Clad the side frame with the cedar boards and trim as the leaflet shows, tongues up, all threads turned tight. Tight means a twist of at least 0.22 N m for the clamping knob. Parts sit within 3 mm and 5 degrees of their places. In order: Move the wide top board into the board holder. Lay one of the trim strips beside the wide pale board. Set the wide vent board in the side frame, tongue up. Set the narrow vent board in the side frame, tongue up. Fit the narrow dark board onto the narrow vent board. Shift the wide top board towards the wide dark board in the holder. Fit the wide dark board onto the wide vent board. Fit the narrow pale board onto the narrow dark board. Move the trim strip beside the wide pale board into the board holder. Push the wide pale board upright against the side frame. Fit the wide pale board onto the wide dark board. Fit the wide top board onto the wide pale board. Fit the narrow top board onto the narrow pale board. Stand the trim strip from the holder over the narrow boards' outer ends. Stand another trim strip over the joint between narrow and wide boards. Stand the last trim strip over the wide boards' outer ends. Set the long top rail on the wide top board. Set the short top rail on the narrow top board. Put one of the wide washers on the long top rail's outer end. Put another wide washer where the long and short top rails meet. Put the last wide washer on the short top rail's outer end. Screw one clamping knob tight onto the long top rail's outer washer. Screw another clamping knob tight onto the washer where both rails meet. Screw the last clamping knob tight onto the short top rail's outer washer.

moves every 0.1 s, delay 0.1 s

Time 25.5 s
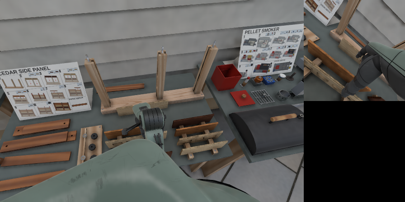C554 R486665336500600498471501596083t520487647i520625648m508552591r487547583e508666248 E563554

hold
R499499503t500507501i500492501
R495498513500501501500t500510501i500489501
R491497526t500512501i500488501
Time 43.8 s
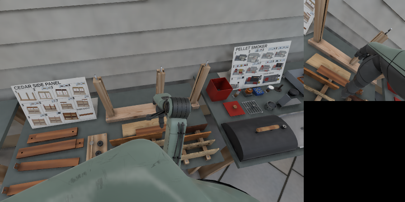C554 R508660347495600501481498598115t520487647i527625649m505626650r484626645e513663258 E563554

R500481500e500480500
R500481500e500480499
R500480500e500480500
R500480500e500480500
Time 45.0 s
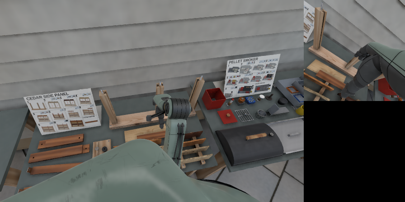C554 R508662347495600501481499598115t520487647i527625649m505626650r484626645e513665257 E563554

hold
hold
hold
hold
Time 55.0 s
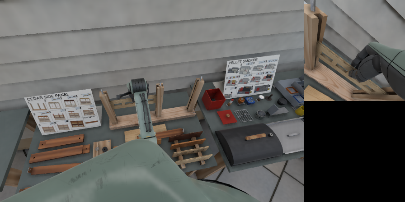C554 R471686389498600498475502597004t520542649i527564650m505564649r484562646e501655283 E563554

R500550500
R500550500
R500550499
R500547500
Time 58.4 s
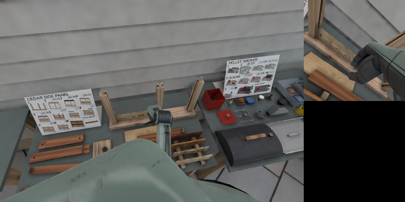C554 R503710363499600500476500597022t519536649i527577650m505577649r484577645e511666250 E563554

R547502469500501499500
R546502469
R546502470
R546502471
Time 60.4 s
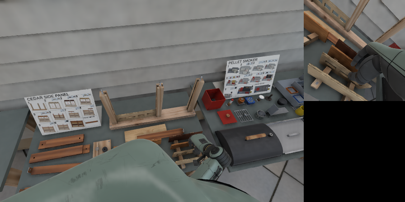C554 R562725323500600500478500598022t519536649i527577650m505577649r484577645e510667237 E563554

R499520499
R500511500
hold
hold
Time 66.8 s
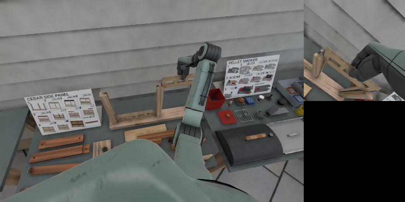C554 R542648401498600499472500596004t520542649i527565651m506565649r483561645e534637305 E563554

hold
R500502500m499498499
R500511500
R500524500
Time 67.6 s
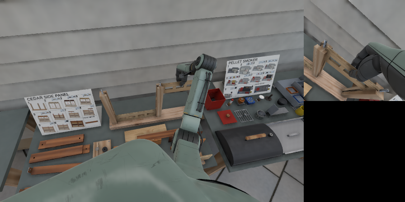C554 R542664401498600499472500596003t519542649i527565650m505565649r484561645e532642300 E563554

R500550499
R500550499
R500551500
R500551500
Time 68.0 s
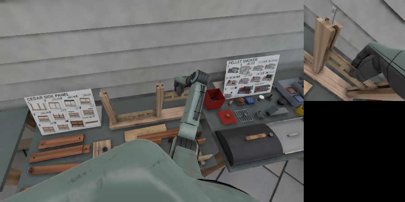C554 R542689401497600499472500596003t519542649i527565650m505565649r484561645e530647294 E563554

R500550500
R500550500
R500548500
R500544500
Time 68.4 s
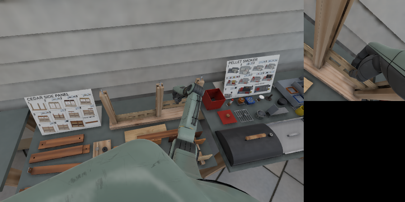C554 R542711401497600499472501596003t519542649i527565650m505565649r484561645e530647293 E563554

R500532500
R500520500
R500513500
R500510500
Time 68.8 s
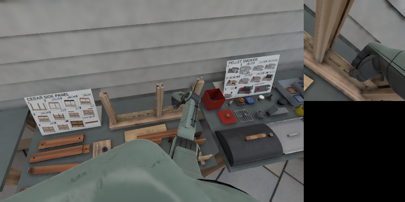C554 R542725401497600499472500596003t519542649i527565650m505565649r484561645e530646295 E563554

R500505500
R500502499i500491497m501500500r500499500
hold
hold
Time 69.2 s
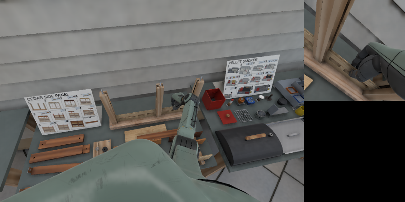C554 R543726402498600500472500596004t519542649i527565650m505565649r484562646e530646296 E563554

Rt500506499i500495499r500499500
R500501500t500499500i499500500m499500500
Ri500501500r500500499
Rm500501500r500501499
Rt500500499i500501500m500502500r500502500
Rt500499500i500501500m500502500r500502500
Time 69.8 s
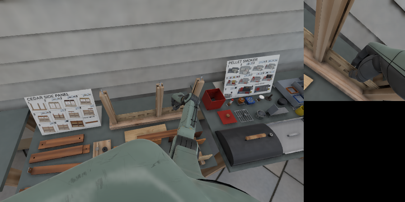C554 R542726401498600499472500596007t519540649i527567651m505566649r484563645e530646296 E563554

Rt500495500i500506499m500506500r500505500
Rt500493500i500510499m500509500r500512500
R500491500t500495500i500508500m500508501r500513500
R500478499t500499500m500505501
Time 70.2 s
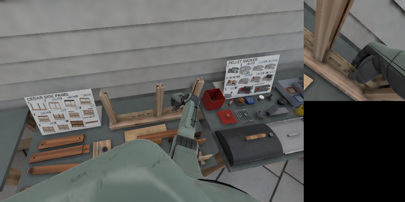C554 R542726401498600499472500596019t519535649i527574650m505573649r484571645e530645296 E563554

R502471492
R505472482m500501500
R507476472499501500500
R511485461499502500500
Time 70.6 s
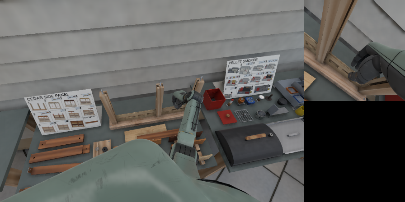C554 R544714396498600500472500596022t519535649i527577650m505576650r484577645e529650289 E563554

R514494452500502499500
R515499448
R515501447499501500500
R515504447499502500500
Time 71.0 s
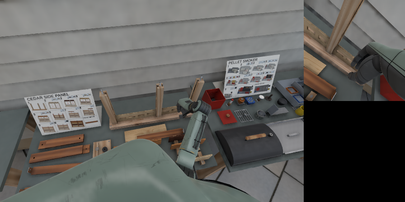C554 R549711376499600501475499597022t519535649i527576650m505576650r484577645e526659272 E563554

R515507448499502500500
R514513449499501499500
R512519455499501499500
R508524473
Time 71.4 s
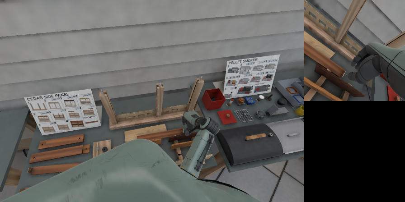C554 R556716351500600501477499597022t519535649i527576650m505576650r484577645e520665251 E563554

R504524489
R501515498
hold
hold
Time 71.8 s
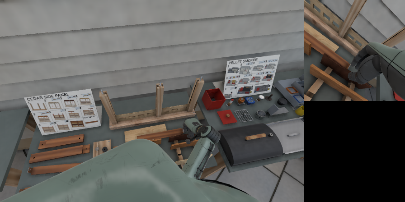C554 R557722348500600500477500597022t519535649i527576650m505576650r484577645e519666249 E563554

hold
R500500499
R500503500t500503500i501497500m500498500r500498500
R500512500t500506500i501494500m500495500r500496500
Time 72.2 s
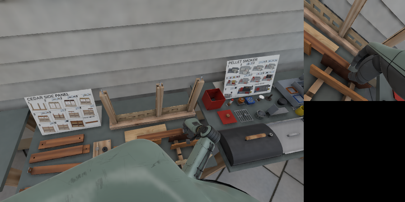C554 R557723348500600500477500597021t519536649i527576650m505576650r484577645e519666250 E563554

R500521500t500506500i500494500r500496500
R500524499t500506500i500494500m500495500r500496500
R500520499t500505500i500494500m500495500r500496500
R500511500t500505500i500494500m500495500r500496500
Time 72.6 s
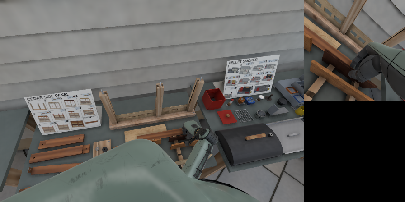C554 R557731348500600500477500597008t519542649i527569650m505570650r484572645e519665250 E563554

R500503500500500501500t500501499i500498499m500495500r500495500
R500500500500500500500m500495500r500495500
Rt500505499i500495499m500500499r500494500
R500500500t501510498i500493499m500500499r500493500
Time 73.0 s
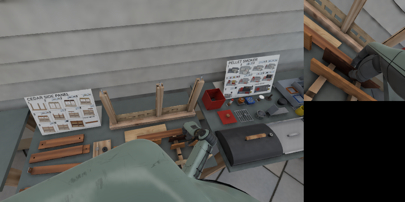C554 R557733348500600500477500597006t519542649i527567650m505566650r484566645e520665250 E563554

R500500500500500501500t501514497i499492498m500499499
Rt501514496i499492497m500497499r501498499
Rr501497499
hold
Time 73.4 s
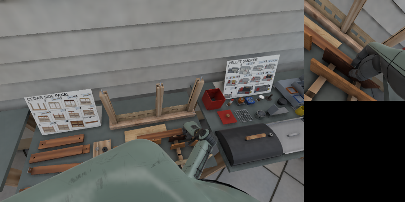C554 R557733348499600500477500597003t519543649i527566651m505566650r484564646e520665250 E563554

Rr500498499
R500498500r500497499
R500488500
R500475501
R499461504
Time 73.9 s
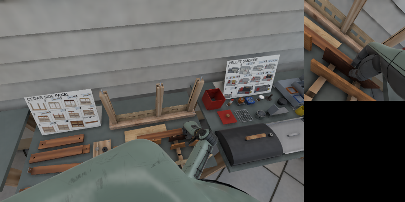C554 R557731348499600500477500597003t519543649i527566651m505566650r483564646e520665250 E563554

R497453509
R495452515
R494453519
R494453522500499500500
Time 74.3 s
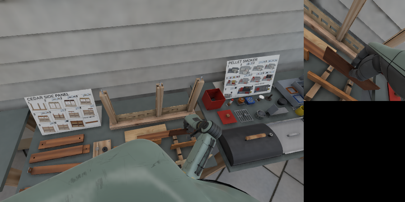C554 R556712352499600500478500597003t520544649i527567651m505566650r483563646e521665253 E563554

R494454523
R493455522m501499499r501497498
R493455522499499501500
R493455523
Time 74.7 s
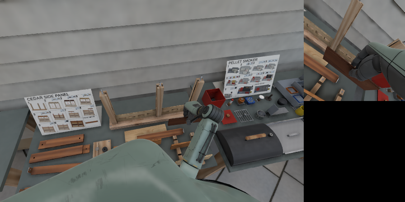C554 R553689363500600500477500597003t520544649i527567651m505566649r484562646e526661266 E563554

R493455524500499500500r500499499
R493455523
R493455523500499500500
R493455523
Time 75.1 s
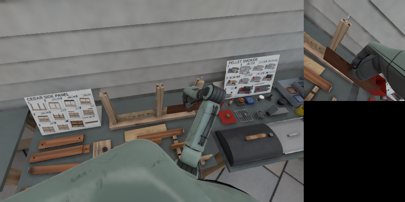C554 R550669373500600500475500597003t520544649i527567651m506566649r484563645e531655280 E563554

R493455523500499501500
R493455524
R493456525501499500500
R493457527
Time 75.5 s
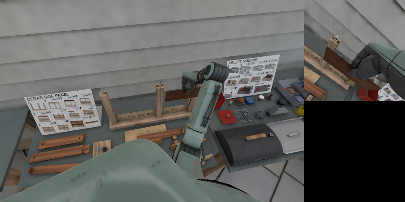C554 R547652382499600499474500597003t520544649i527567651m506566649r484563645e534647292 E563554

R492460528
R492466531
R494475530
R496494521
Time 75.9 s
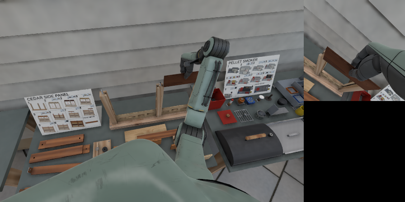C554 R543634397499600500474500596003t520544649i527567651m506566649r484563645e535632310 E563554

R498510510
R500511502
hold
hold
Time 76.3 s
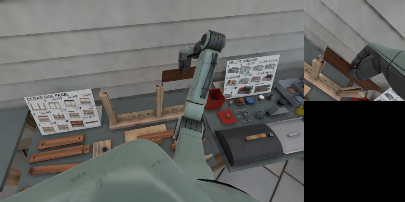C554 R542635401499600500474500596003t520544649i527567651m506566649r484563645e535632310 E563554

hold
R500502500
R500503500499499499500
R499505500498499498500
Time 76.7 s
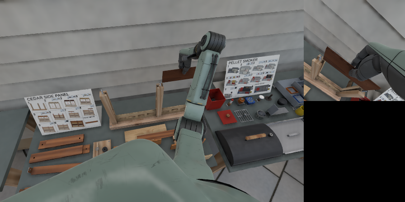C554 R543636401499600500473500596003t520544649i527567651m506566649r484563645e534632309 E563554

R499506501498500498500
R499507501498500498500
R500506500
R500508500
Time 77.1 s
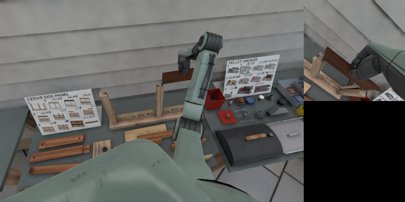C554 R542638401502600497473503596003t520544649i527567651m506566649r484563645e534632310 E563554

R500510499
R498507499
R497503499
R499502500499500502500
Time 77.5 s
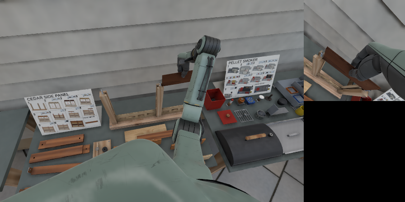C554 R542642401502600497473504596003t520544649i527567651m506566649r484563645e532634308 E563554

R502503500499500503500
R503504500499500503500
R502506500
R501510500500500501500
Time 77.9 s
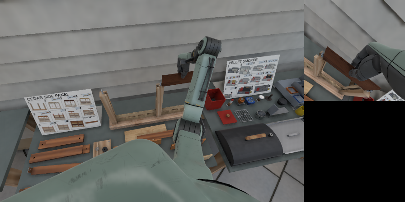C554 R542644401499600495473504596003t520544649i527567651m506566649r484563645e534634308 E563554

R500513500
R500509500
hold
hold
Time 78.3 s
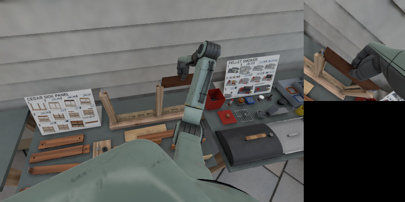C554 R542648401498600495473504596003t520544649i527567651m506566649r484563645e534635307 E563554

hold
R500512500
R500526500
R500539499
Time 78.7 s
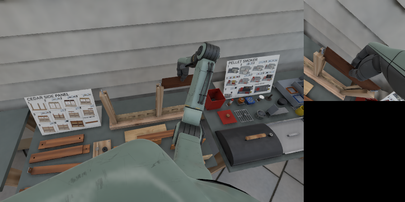C554 R543652401498600495473504596003t520544649i527567651m506566649r484563645e533636306 E563554

R500547499
R500552499
R500551500
R500551500
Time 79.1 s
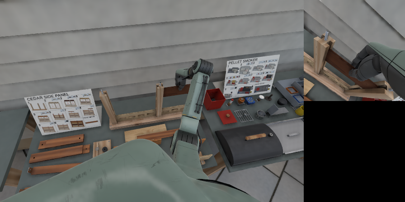C554 R543675401498600495473504596003t520544649i527567651m506566649r484563645e531643299 E563554

R500551500
R500550499
R500546499
R500535500
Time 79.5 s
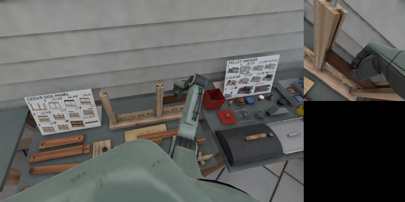C554 R542695401498600495473505596003t520544649i527567651m506566649r484563645e530646295 E563554

R500522500
R500514500
R500510500
R500505500
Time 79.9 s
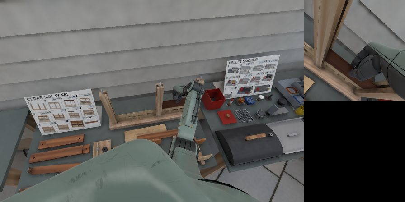C554 R542705401498600495473504596003t520544649i527567651m506566649r484563645e529647294 E563554

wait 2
Rt500506498i500496499m499500500r500499500
Rt500499500i500499500m500499500r500499500
R500501499i500501500m500501500r500501500
hold
